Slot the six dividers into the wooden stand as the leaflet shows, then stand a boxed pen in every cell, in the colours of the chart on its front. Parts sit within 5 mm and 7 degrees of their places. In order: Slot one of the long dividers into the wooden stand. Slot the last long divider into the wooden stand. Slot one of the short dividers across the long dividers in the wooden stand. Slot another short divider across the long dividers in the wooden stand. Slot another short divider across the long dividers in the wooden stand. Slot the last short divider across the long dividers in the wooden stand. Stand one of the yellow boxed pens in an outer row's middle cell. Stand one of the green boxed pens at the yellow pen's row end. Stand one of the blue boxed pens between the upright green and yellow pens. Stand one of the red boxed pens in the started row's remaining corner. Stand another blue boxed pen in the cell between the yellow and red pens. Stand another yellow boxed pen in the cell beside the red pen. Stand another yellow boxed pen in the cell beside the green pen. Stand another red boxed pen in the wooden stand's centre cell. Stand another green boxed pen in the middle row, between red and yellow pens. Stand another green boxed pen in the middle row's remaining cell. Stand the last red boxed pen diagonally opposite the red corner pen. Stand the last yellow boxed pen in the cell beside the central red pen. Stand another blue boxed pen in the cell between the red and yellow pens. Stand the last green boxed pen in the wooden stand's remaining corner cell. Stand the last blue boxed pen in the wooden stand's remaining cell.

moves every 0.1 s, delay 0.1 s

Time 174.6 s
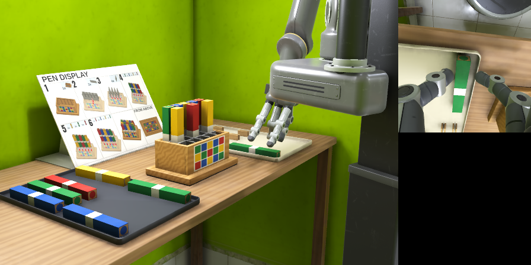C514 R559590602486599504447496416034t500470676i530622659m500527678r470622659e588426581

R501520501t500505498i500501499m500496499r500501499
R499519500t500501499i500503498m500499500r500502498
R500512500t500503499i500502498m500497499r500500499
R504504505t500499501i500503497m500501501r500501499
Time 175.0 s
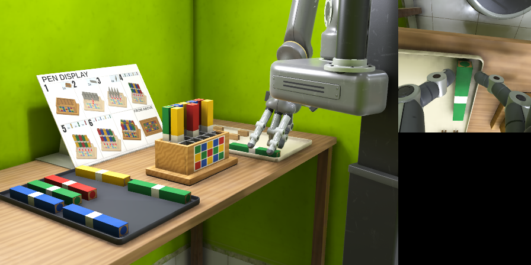C514 R559597602486599503446495416029t500473675i530622659m500525677r470624658e584431586

R506500509
R504500506i500501499m500501501
R500501501
R499505498
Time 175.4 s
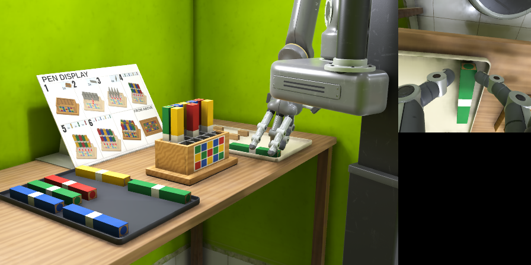C514 R561598604486599504446495416031t500472676i530625657m500526678r470625657e586433587

R499508497
R499507498
R499504500
hold
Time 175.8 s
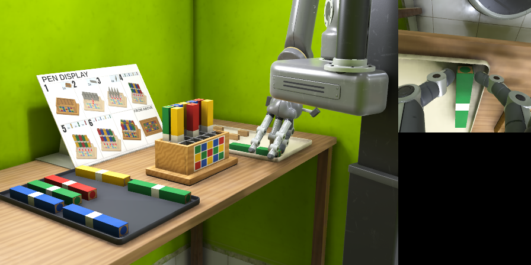C514 R560600604486599504446495416031t500472676i530625657m500526678r470625657e583434589

hold
hold
Rt500505500m500495500
hold
Rt500501500m500498500
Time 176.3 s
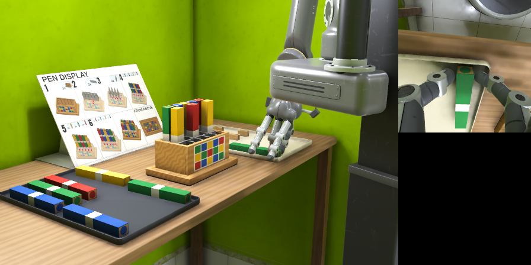C514 R560601604486599504446496416029t500473676i530625657m500525678r470625657e582435589

Rt500504499i500496503m500494498r500496503
R499490501i500493506r500493506
R496471502t500505498i500492506m500493498r500492506
R492457505i500492506r500492506
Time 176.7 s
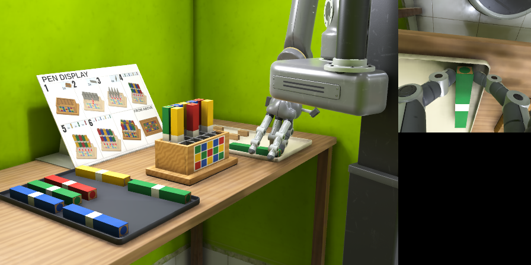C514 R560599604486599504446496416025t500475676i530621660m500523678r470621660e583433588

R489452508i500492506r500492506
R482453513t500504499i500493505r500493505
R474457518i500493505r500493505
R467462520
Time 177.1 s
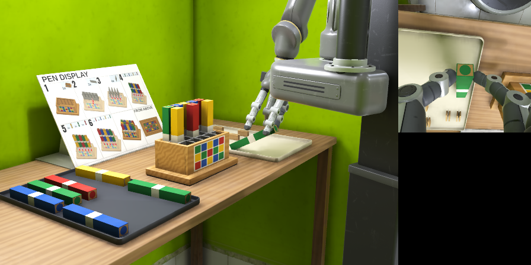C514 R554579608487599504446496416024t500476676i530611667m500523678r470611667e595421574

R463465522
R466464512499500500500i500498501r500498501
R472461493498501499500
R480458477498502498500
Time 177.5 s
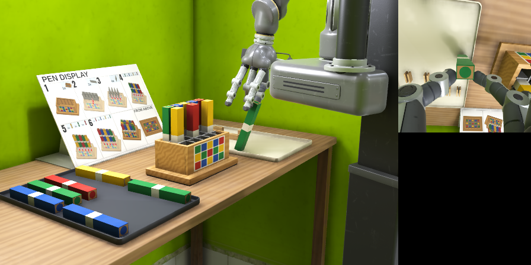C514 R540562615487599504446496416024t500475676i530606670m500523678r470607670e594417569

R487456471498502498500
R488459468498502498500
R485465464498502497500
R479475460498502498500
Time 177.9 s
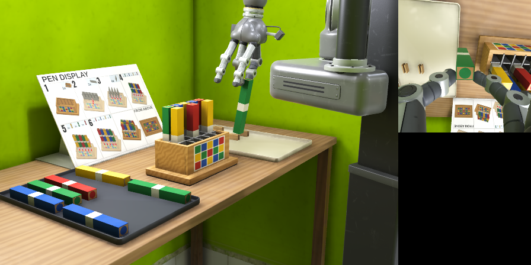C514 R533543603490599502443496418023t500476676i530606671m500522678r470606671e590407550

R473486457498501499500
R468495458
R465500463
R464502476
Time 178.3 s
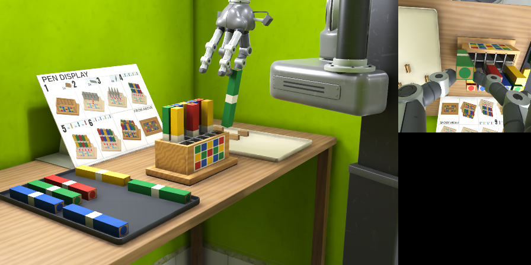C514 R521536585493600501441496419023t500476676i530606671m500522678r470606671e582403534

R467502494
R473501506
R482501508
R490500504
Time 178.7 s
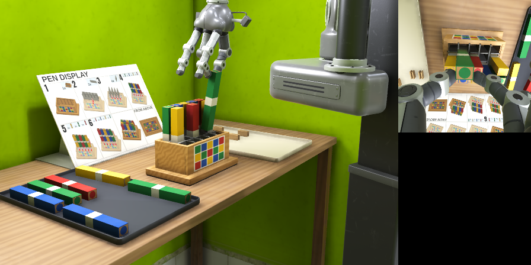C514 R508536579493600500442496419023t500476676i530606671m500522678r470606671e580405544

R496500502
hold
hold
hold
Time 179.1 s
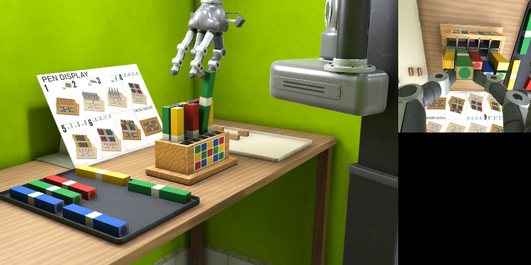C514 R504537581493600500442496419023t500476676i530606671m500522678r470606671e579406547

hold
hold
hold
R497502501
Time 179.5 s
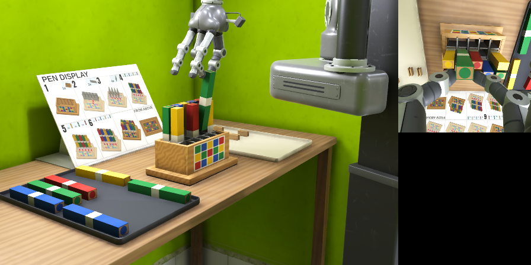C514 R504537581493600500442496419023t500476676i530606671m500522678r470606671e579406547

R495504502
R495504503
R498505501
R504507497
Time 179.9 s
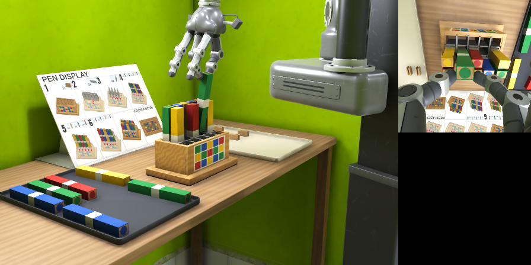C514 R503538582493600500442496419023t500476676i530606671m500522678r470606671e578407550

R508508494
R504507497
R498505501
R497503503
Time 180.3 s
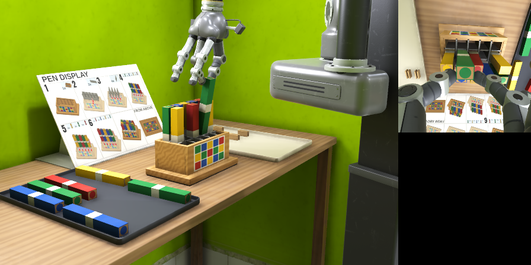C514 R504542581493600500442496419024t500476676i530606671m500522678r470606671e578408550

hold
R500500499
hold
R499501501
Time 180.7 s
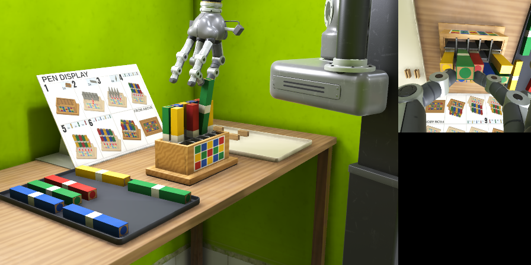C514 R503542581493600500442496419024t500476676i530606671m500522678r470606671e577408552

R494508506
R488516510
R487521510
R491521507
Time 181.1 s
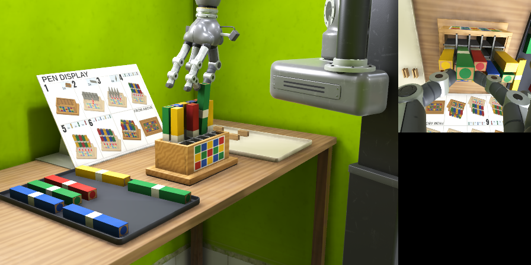C514 R500547584493600500442495419024t500476676i530606671m500522678r470606671e575411557

R496516503
R499510500
R500505500
hold
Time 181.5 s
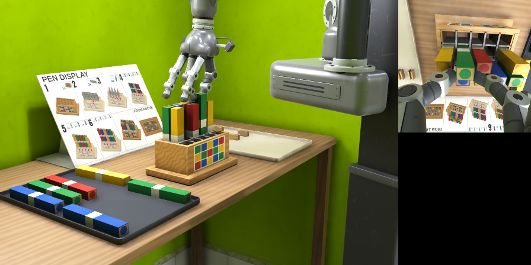C514 R498554585493600500442496419024t500476676i530606671m500522678r470606671e571415564

hold
Rt500503499m500495498
Rt500501500m500498500
Rt500499500m500501500
Rt500498500m500502500
Rt500496500m500503500
Rt500496500m500503500
Ri500504497r500504497
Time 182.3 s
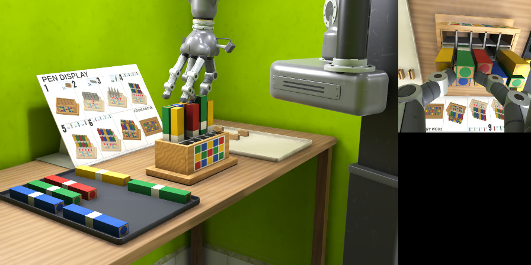C514 R498554585493600500442496419028t500473676i530606671m500525678r470606671e570415564

Ri500511492r500511492
R501498500i500513491r500513491
R501487500i500513491r500511493
R500478497r500508494
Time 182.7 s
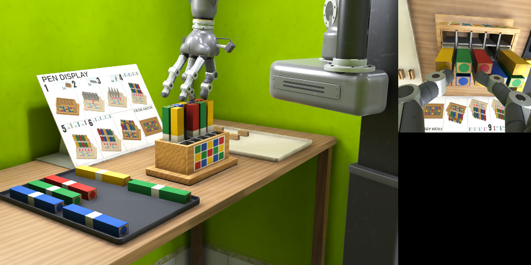C514 R498553586493600500442496419033t500470676i530615664m500527679r470615664e571415564

R498487482500500501500i500505496r500505496
R496502466r500503497
R495511456501501501500r500502498
R495514453
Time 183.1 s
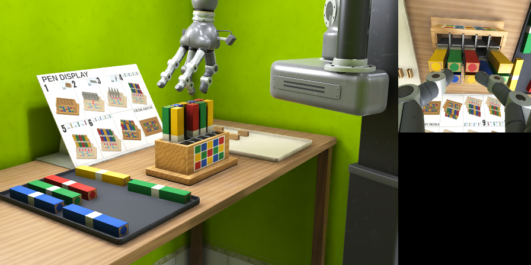C514 R498549578492600500442495419034t500470676i530624658m500527679r470623658e572411557

R496518453501501501500
R496521456
R495524457500501502500
R496526459e474507499
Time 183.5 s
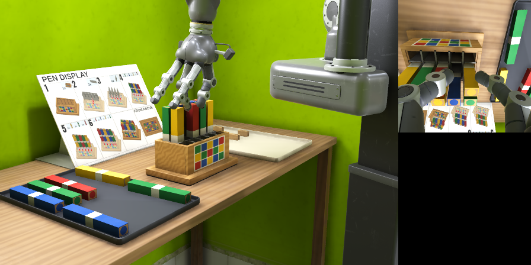C514 R496555560491600502440496420034t500470676i530624658m500527679r470624657e563410551

R497526460500500501500e472511503
R496526461501501501500e469513502
R496526460501501502500e465514499
R496526459e463516498
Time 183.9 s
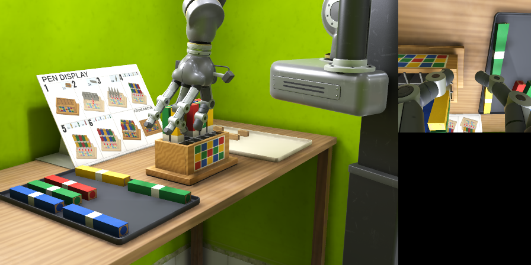C514 R494568540489599504439496421034t500470676i530624657m500527679r470624657e550415551

R496526461500501502500e461517492
R496526462e461518484
R497525466501501501500e463517478
R498523473e468517481
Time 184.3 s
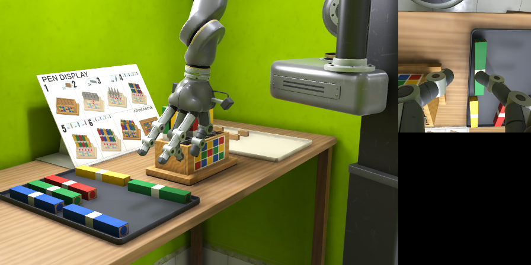C514 R492580522487599504438496421034t500470676i530624657m500527679r470624657e533422547

R498519482
R499514489
R500508494
hold
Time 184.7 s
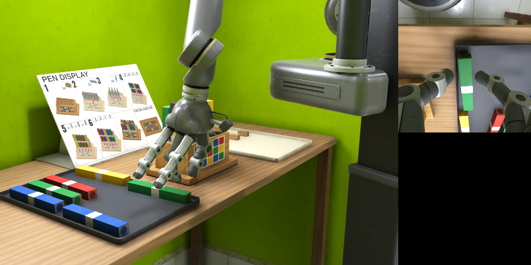C514 R491589513487599506438496422034t500470676i530624657m500527679r470624657e521430542

hold
hold
hold
R500510500t500501500m500499500
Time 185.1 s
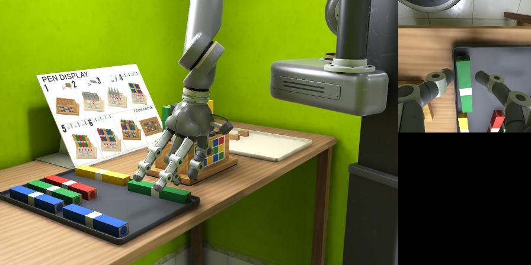C514 R491590513487599505438496422034t500470676i530624657m500527679r470624657e520430542

R500519500500501500500
R499517500
R498511498
R492505488
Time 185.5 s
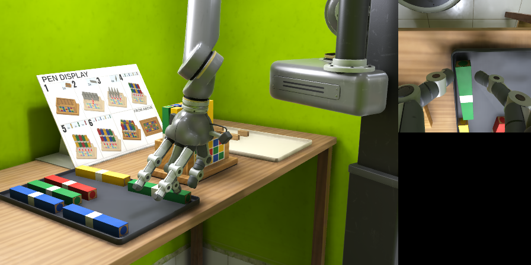C514 R491596513487599505437496422032t500471676i530624657m500526678r470624657e516436543

R485501479
R489499485
R498500497
R502500503
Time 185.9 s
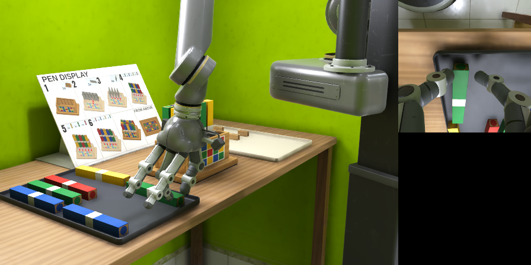C514 R486597506487599506437496422032t500471676i530624657m500526678r470624657e512438540

R501501502
R501505501
R502509502
R502508502
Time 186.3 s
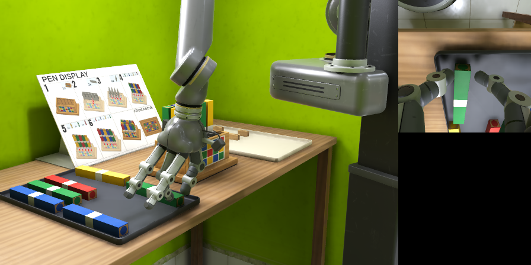C514 R487598507487599506437496422032t500471676i530624657m500526678r470624657e512439541

R500504501
hold
hold
Rt500505500m500495500
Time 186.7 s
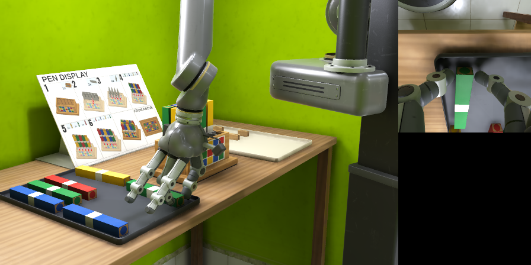C514 R487601508487599506437496422032t500471676i530624657m500526678r470624657e510442542

Rt500506500m500494500
Rt500502499m500498499
Rt500504499i500498501m500494498r500497503
R500497500i500495504m500493497r500493506
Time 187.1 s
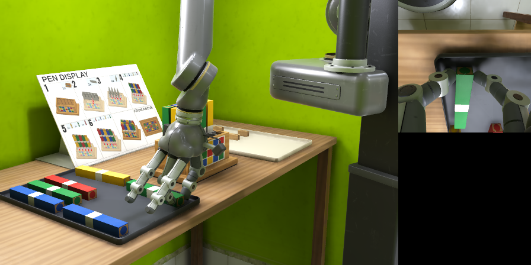C514 R487601508487599506437496422026t500474676i530624658m500523678r470624657e510441542

R498481502t500504499i500493506r500493506
R495463504i500492506m500494498r500492506
R491452508i500492506r500492506
R486451513i500494504r500493505
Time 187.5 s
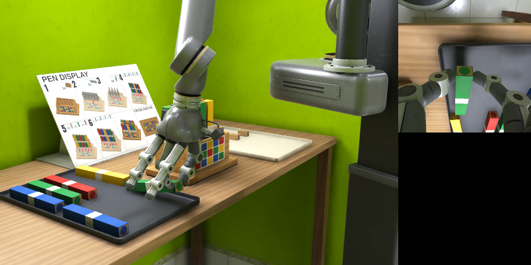C514 R486592509486599506437496422024t500475676i530617663m500522678r470617663e517434540

R478454518i500493504r500494504
R472459523
R470463527i500495503r500496502
R472466529
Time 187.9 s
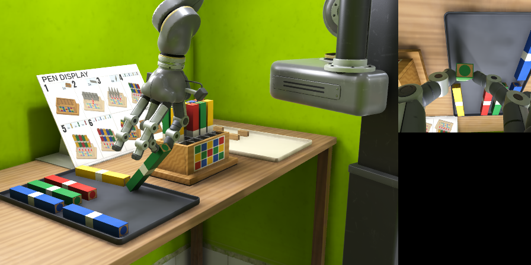C514 R476570518486599506437496422024t500475676i530607669m500522678r470609669e532422545

R489464529499499499500m500495499r500497501e530491519
R508460527498498498500e541485515
R522458522498498498500e547478501
R527459517498498497500e548473481
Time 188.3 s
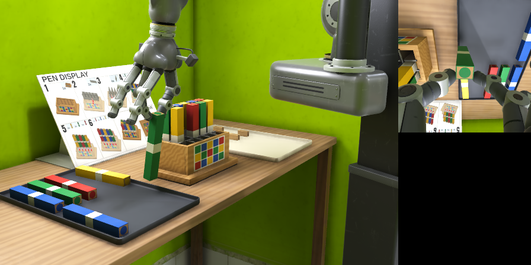C514 R474553529488599503439495421024t500475676i530606671m500522678r470605671e546417553

R530463519498498496500e546473466
R533468525498498496500e543476457
R535478534e534482458
R534488540
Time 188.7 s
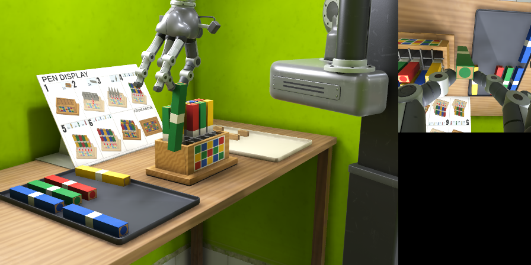C514 R488538539492600500442495419024t500475676i530606671m500522678r470605670e567406539

R529496544
R523500546500500499500
R508502541
R492501532
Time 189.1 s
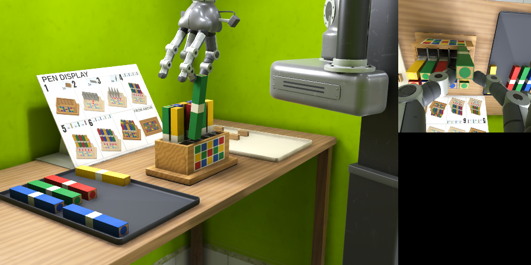C514 R499536558492600499442495419024t500475676i530606671m500522678r470605671e575403531

R486501521
R489501512
R494500505
R497499502
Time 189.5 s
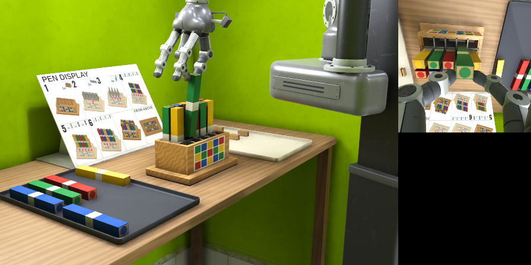C514 R494537566493600499442495419024t500475676i530606671m500522678r470605671e573406543

hold
R500500501
hold
hold
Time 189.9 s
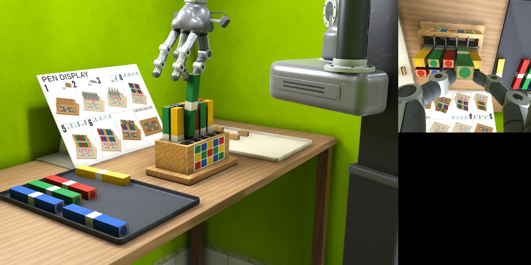C514 R494537567493600500442495419024t500475676i530606671m500522678r470605671e573406544

hold
R497501502
R494502503
R493502504
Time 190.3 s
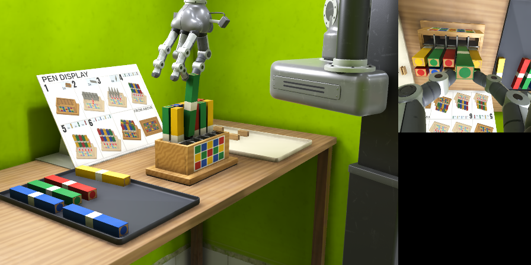C514 R493537568492600500442496419024t500475676i530606671m500522678r470605671e572406544

R495502503
R496502502
R498502501
R504505497
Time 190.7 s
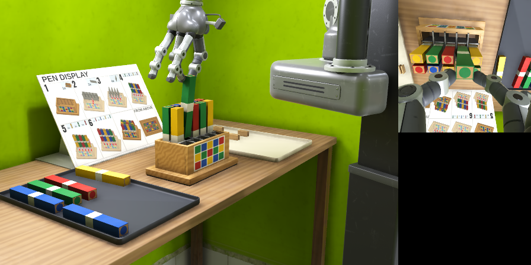C514 R491538569493600500442495419024t500475676i530606671m500522678r470605671e571408548

R508507494
R504507497
R498506502
R497504503
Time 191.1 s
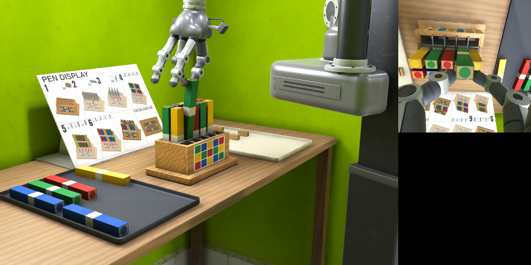C514 R492541567492600500442496419024t500475676i530606671m500522678r470605671e570408548

hold
hold
hold
R495509504
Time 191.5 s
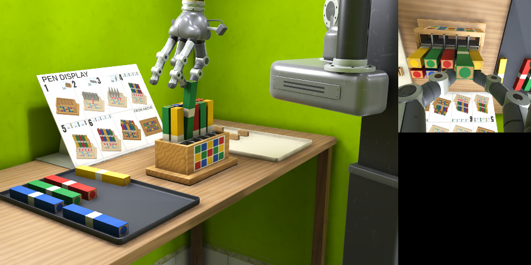C514 R492541568492600500442496419024t500475676i530606671m500522678r470605671e570408549

R490519508
R490523508
R494521505
R498516501
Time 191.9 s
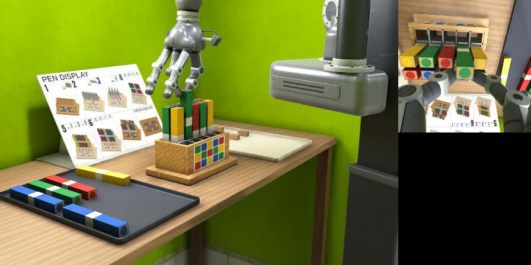C514 R488550571493600499442496419024t500475676i530606671m500522678r470605671e565412556

R500511500
hold
R500501500
hold
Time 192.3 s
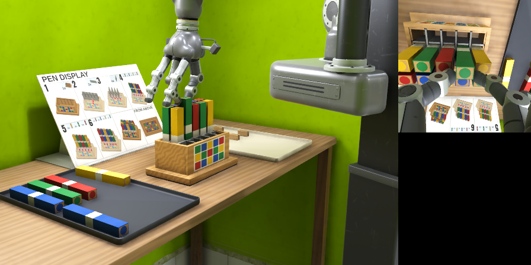C514 R488554571493600500442496419024t500475676i530606671m500522678r470605671e562415559

hold
Rt500502499m500497499
Rt500499500m500499500
Rt500498500m500502500
Rt500497500m500503500
Rt500496500m500504500
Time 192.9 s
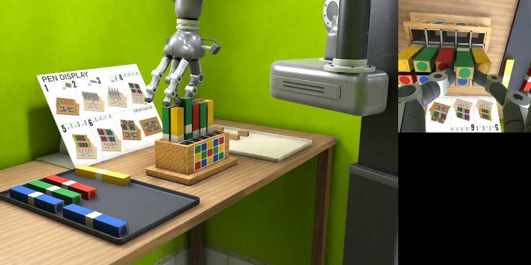C514 R488554571493600500442496419026t500473676i530606671m500523678r470605671e562415559

Rt500497500i500503498r500504498
Ri500511493r500511494
Ri500513491m500501500r500512492
R500493500i500512491r500512491
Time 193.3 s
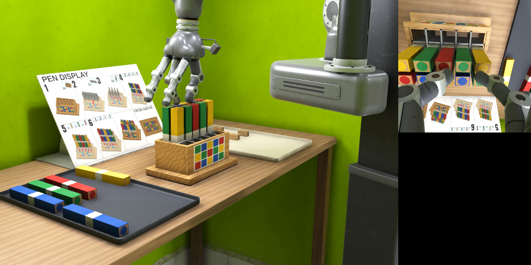C514 R488554571493600500442496419033t500470676i530607670m500527678r470607669e562414559

R500481500i500509493r500509493
R493480493i500506495r500507495
R481492481500499501500
R469503471
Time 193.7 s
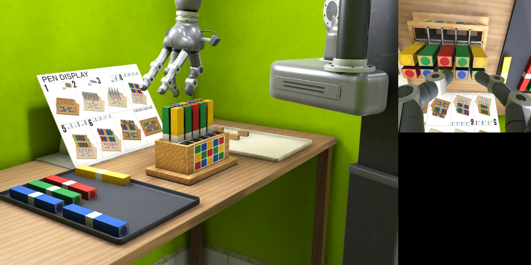C514 R488548571492600500442496419034t500470676i530622659m500527678r470623659e564412556

R464508466501499501500i500501499r500502498
R464511465r500502498
R465514465501499502500
R465518467501498502500
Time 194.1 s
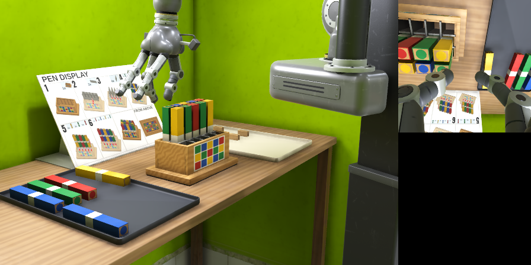C514 R472551556491600501443496418034t500470676i530624657m500527678r470623659e552416556

R467522468501498502500r500503497
R468526469
R470529470501499502500
R471532472501498503500
